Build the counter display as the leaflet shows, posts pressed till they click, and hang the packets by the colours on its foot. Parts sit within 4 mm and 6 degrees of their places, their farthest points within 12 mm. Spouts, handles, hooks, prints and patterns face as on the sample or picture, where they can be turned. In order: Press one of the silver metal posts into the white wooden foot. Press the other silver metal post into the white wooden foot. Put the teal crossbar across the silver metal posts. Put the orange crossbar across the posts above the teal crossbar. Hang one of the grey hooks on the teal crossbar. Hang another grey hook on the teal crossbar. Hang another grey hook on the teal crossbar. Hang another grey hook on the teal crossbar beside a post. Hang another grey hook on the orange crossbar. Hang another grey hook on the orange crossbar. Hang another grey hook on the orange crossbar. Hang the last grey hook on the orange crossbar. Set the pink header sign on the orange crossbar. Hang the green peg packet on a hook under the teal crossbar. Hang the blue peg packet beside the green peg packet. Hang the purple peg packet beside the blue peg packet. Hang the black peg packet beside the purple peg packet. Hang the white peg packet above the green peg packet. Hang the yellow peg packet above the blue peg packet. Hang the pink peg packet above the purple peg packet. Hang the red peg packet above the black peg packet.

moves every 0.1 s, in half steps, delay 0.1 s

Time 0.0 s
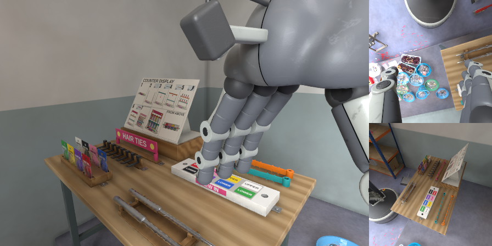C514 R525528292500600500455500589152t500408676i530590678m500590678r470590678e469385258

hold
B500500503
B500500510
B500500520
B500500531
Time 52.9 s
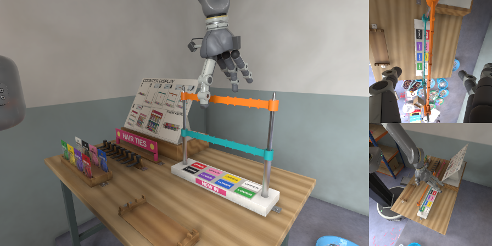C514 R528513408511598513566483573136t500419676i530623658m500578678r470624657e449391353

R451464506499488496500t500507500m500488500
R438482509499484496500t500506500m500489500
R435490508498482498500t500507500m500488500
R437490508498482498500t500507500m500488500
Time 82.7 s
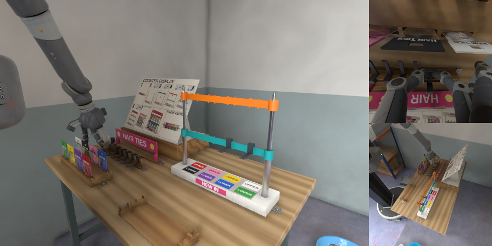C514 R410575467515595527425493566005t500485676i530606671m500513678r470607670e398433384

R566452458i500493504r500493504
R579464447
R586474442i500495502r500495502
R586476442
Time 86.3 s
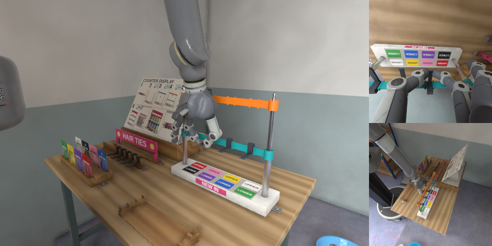C514 R515554405514595527425492565005t500485676i530595676m500513678r470594677e481402344

R498506498
R498502498
hold
hold
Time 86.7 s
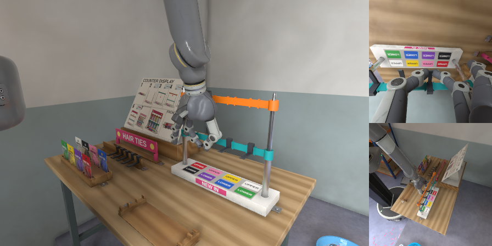C514 R515554405514595527425492565005t500485676i530595676m500513678r470594677e481402344

hold
Rt500503499m500494498
Rt500501500m500499500
Rt500498500m500501500
Rt500497500m500503500
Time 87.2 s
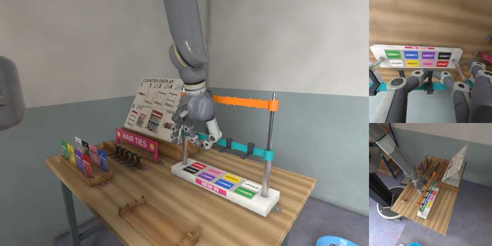C514 R515554405514595527425492565007t500484676i530595676m500515679r470594677e481402344

Rt500496499m500504499
Rt500497500
Ri500511494r500511494
Ri500520489r500519490
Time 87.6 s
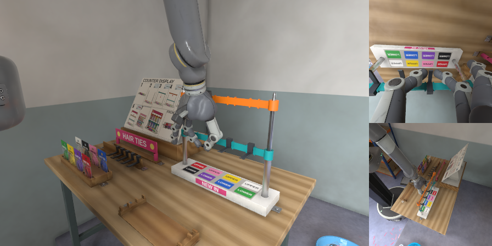C514 R514555405514595527425492565014t500481676i530597675m500518678r470596676e481402344

R500492500t500499500i500520488r500520488
R498476498i500517488r500516489
R482464496i500511491r500507495
R459462493i500508494r500507495
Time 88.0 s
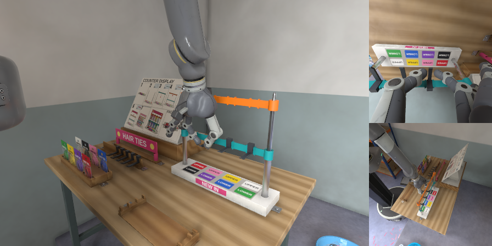C514 R513550404514595528425492565015t500480676i530620661m500518678r470615665e478399342

R432474496
R409490503r500505495
R399504518r500505496
R403512536i500500499
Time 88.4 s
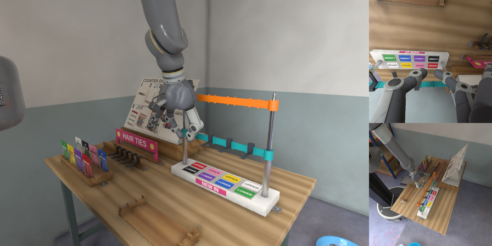C514 R495547405514595528425492565015t500480676i530624657m500518678r470619662e465393347

R409516549r500503497
R412518558i500501499r500505496
R414518562
R414518564i500503497
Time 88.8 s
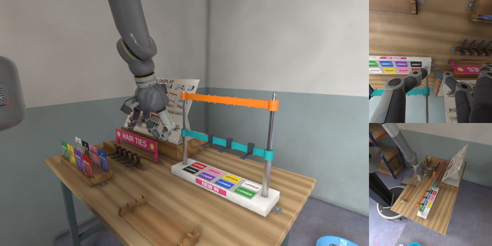C514 R475551417514595527425492566015t500480676i530622660m500518678r470621660e448396359

R416516564i500504496r500504496
R416518562
R416518560i500503497r500503497
R416518562500500498500r500504496
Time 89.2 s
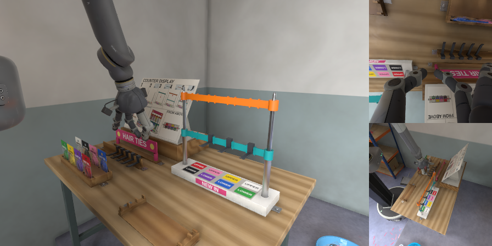C514 R457555431514595527425492566015t500480676i530621660m500518678r470622660e432401369

R414518562
R414518562498500500500i500503497
R416516562r500503497
R418516562i500503497
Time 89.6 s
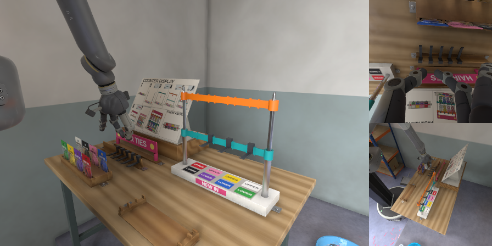C514 R438559445514596526425494566015t500480676i530619662m500518678r470622660e416410375

R416520562i500503497e431544520
R416522560i500503497
R429536552i500507494
R451556536r500503497
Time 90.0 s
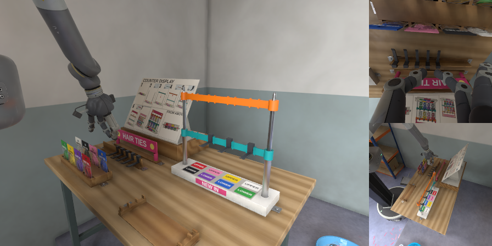C514 R420565458515596525425494566016t500480676i530618663m500519678r470621660e403421380

R475564521i500508493
R491560509502500500500i500503497
R500554500r500503497
R502548498
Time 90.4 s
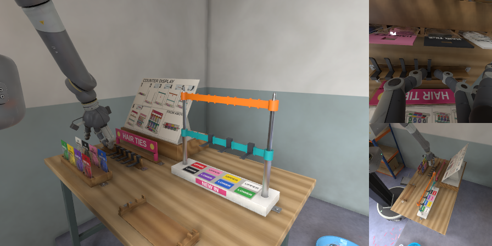C514 R416578461515596526425494566016t500480676i530624657m500519678r470620661e400433384

R502540500r500503497
R502534500r500503497
R500524498r500503497
R500510498r500503497
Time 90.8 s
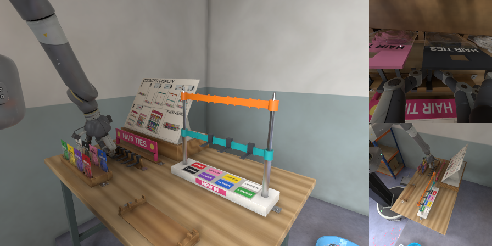C514 R417586461515595526425494566015t500480676i530625657m500519678r470618663e400438387

Rr500503497
hold
Rr500505496
Rt500505500m500495500r500509492
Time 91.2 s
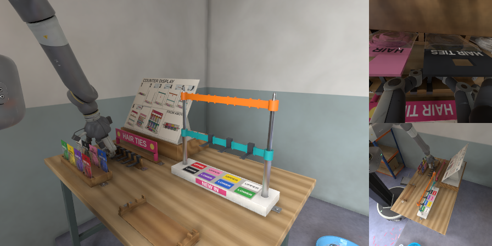C514 R417586461515595526425493566015t500480676i530625657m500519678r470616665e400438387

hold
Rt500505500
Rt500505500m500495500
Rt500501499m500497499
Rt500504498i500496504m500493497r500503498
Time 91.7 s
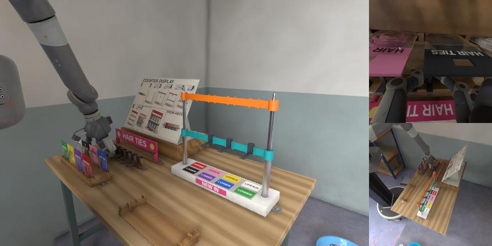C514 R417586461515595526425493566007t500484676i530625657m500514679r470620661e400438387

Rt500506497i500493506m500490495r500498502
Ri500493506r500494505
R500492500t500507497i500492506r500492507
R500478500i500492506m500491497r500491506
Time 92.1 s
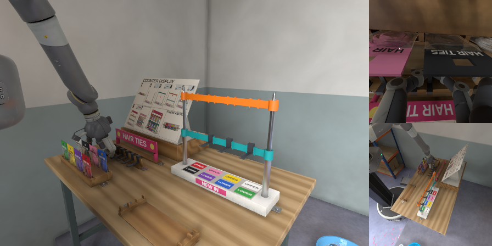C514 R417586461515595526425493566005t500484676i530618662m500513677r470617664e400438386

R500460500i500492506r500494504
R500446500t500506498i500492505r500493505
R515440492i500492505m500490496r500492505
R539440477i500492505r500494503
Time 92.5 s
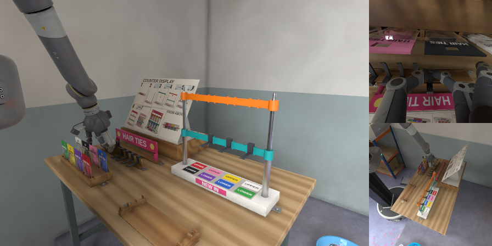C514 R417576460514595526425493566005t500485675i530608670m500513678r470608670e401429383

R563446461i500492504r500499500
R579458451i500494503r500498501
R585468448i500496502r500495503
R587472448i500496502
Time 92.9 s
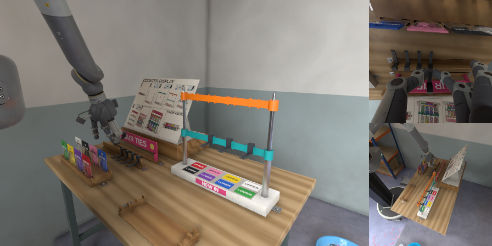C514 R431566452515595527425493566005t500485675i530600674m500513678r470603673e412416379

R587470446
R585470446
R587470446
R587470446i500498501
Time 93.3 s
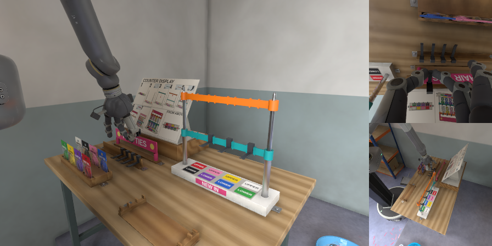C514 R450559440515595527425493566005t500485675i530596676m500513678r470599675e427406373

R587470446
R585470448
R587470448
R587470446
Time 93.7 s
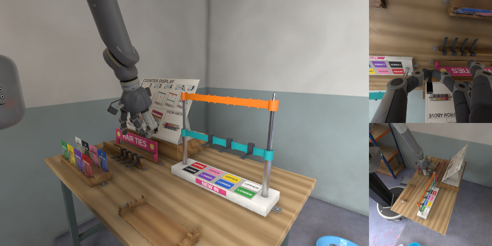C514 R469552428515595526425493566005t500485675i530595677m500513678r470598675e443399364

R587472448
R586474452
R583484464
R579496481
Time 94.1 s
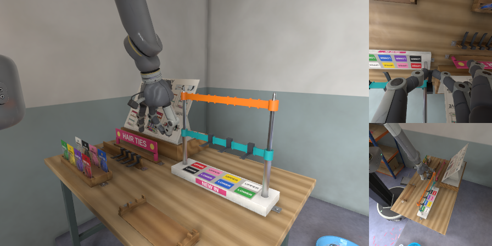C514 R488546417515595526425493566005t500485675i530595677m500513678r470598675e458395354

R565504496
R544510503
R523508507
R509502505
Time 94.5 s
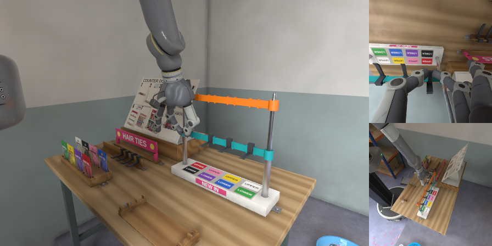C514 R501548416514595526425493566005t500485675i530595677m500513678r470598675e467398352

R502500500
hold
hold
R500508498502500500500
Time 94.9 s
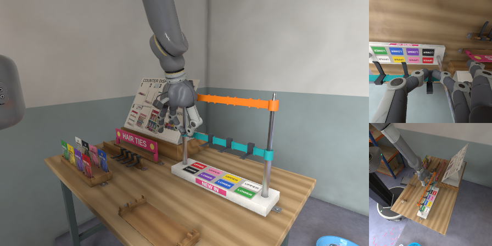C514 R501548417514595526425493566005t500485675i530595677m500513678r470598675e467398352

R500516496504498499500
R502514498
R502508502
R501508504
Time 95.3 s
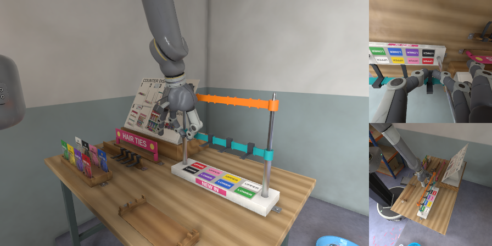C514 R502550416515595528424493565005t500485675i530595677m500513678r470598675e468399353

R500514500
R500516498
R500514498
R500510500
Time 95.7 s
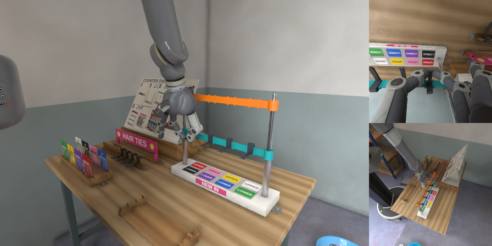C514 R502553416515595528424493565005t500485675i530595677m500513678r470598675e469401355

R500508500
hold
R498502500
hold
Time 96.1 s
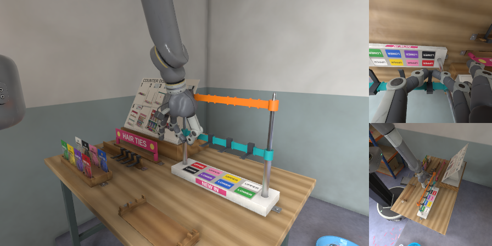C514 R502555416515595528424493565005t500485675i530595677m500513678r470598675e469402355

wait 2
Rt500503499m500495498
Rt500501500m500499500
Rt500498500m500502500
Rt500497500m500503500
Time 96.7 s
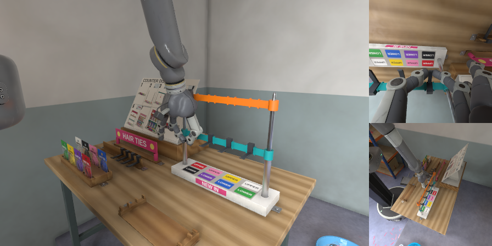C514 R502555416515595528424493565008t500484676i530595677m500515678r470598675e469402356

Rt500497500
Rm500502500
Rt500498500i500512493r500511494
Ri500517491m500501500r500518488
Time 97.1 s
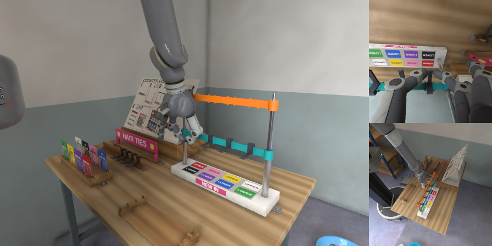C514 R502555416515595528424493565013t500481676i530597676m500517678r470601674e469402356

R500492498i500519489m500501500r500517488
R498476498t500499500i500516489r500513490
R484466496r500510492
R463462493i500508493r500507494
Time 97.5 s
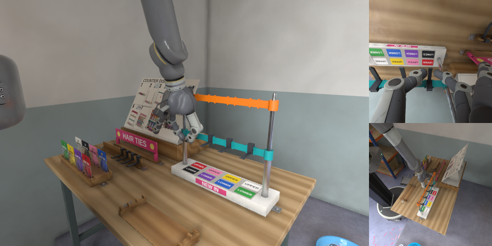C514 R500550416515595528424493565015t500480676i530618663m500518678r470620661e467399353

R436472496i500506495r500505496
R411490501
R402506514498500502500
R404514530i500501499
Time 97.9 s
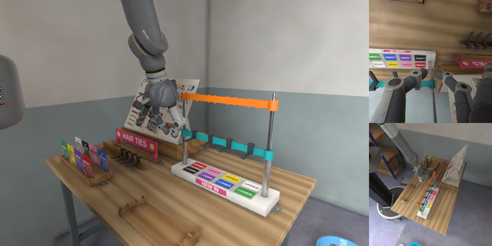C514 R483547416514595528424492565015t500480676i530624657m500518678r470625657e453394356

R408520543
R411524554
R412524558
R416524558498502500500
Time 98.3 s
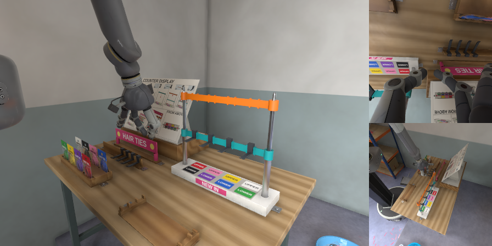C514 R463552427514595527425493565015t500480676i530623658m500518678r470625657e437399366

R417524556
R415524556
R415522556e420538528
R416522558e420540524
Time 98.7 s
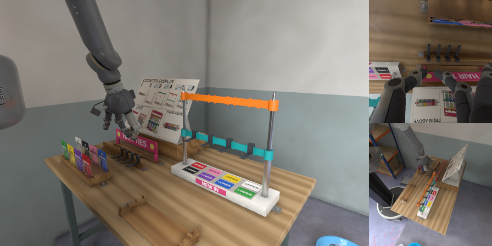C514 R444558440514596526425493566015t500480676i530623658m500518678r470625657e420407373

R416526558e431544524
R421530555e439548523
R434542544e451552524
R454558531e466560528
